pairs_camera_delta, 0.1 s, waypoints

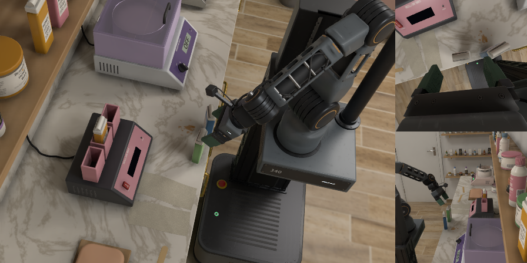R 46 -9 1284, -60 29 75, 33 -76 56, 86. Camera 2097, 12 -56 -82

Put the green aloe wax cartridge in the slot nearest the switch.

position x=-5 y=+4 z=+8 rotation rx=+0.8 ry=-1.7 rz=-0.5
